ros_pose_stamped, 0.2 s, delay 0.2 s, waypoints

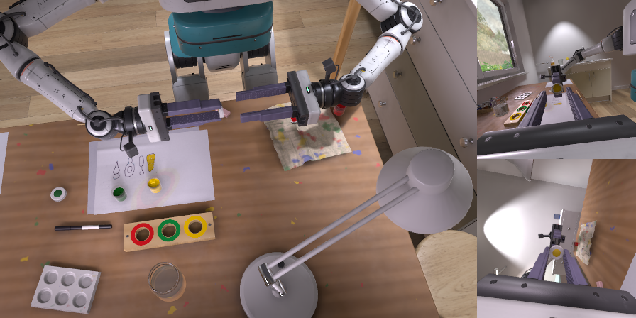R 400 -69 909, 1 100 -1, 1 -1 -100, 35. L 402 -5 910, 0 -100 0, -100 0 0, 51. Base. Camera 924 -100 1629, -47 7 -88, 17 98 -1
right_pose: {position: {x: 0.3998, y: -0.0690, z: 0.9087}, orientation: {x: -0.711, y: 0.001, z: -0.005, w: 0.703}}
right_gripper: {position: 0.0353}
left_pose: {position: {x: 0.4018, y: -0.0047, z: 0.9104}, orientation: {x: 0.500, y: -0.501, z: 0.501, w: 0.498}}
left_gripper: {position: 0.0514}
base: {forward: 0.0000, left: 0.0000, turn_left: 0.000}

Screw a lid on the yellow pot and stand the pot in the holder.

right_pose: {position: {x: 0.4105, y: -0.1115, z: 0.8956}, orientation: {x: -0.782, y: -0.040, z: -0.059, w: 0.619}}
right_gripper: {position: 0.0249}
left_pose: {position: {x: 0.4740, y: 0.0150, z: 0.8895}, orientation: {x: 0.499, y: -0.501, z: 0.501, w: 0.499}}
base: {forward: -0.0002, left: 0.0000, turn_left: 0.000}
